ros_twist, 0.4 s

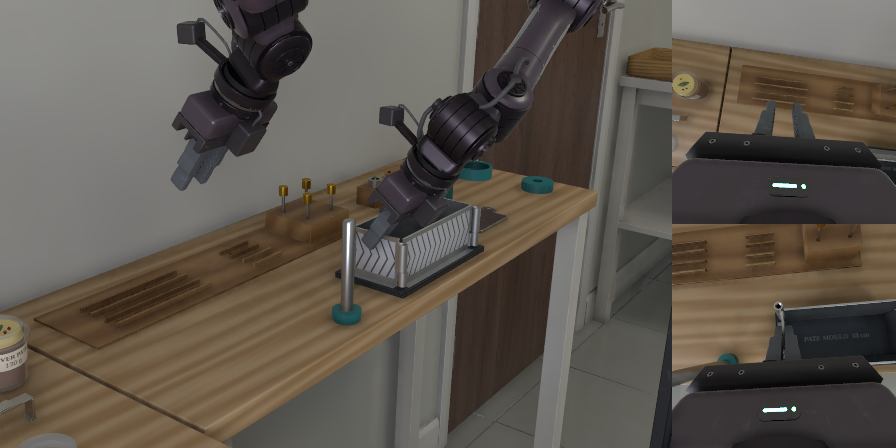R 334 84 66, 58 0 -81, 0 -100 0, 2. L 444 307 184, 57 3 -82, 5 -100 0, 24. Base. Camera -309 1037 503, 56 -75 -34, -80 -60 2

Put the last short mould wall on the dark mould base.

right_twist: {linear: {x: -0.002, y: 0.000, z: 0.000}, angular: {x: 0.00, y: 0.01, z: 0.00}}
right_gripper: {position: 0.024}
left_twist: {linear: {x: 0.000, y: 0.000, z: 0.000}, angular: {x: 0.00, y: 0.00, z: 0.00}}
left_gripper: {position: 0.024}
cmd_vel: {linear: {x: 0.000, y: 0.000}, angular: {z: 0.000}}
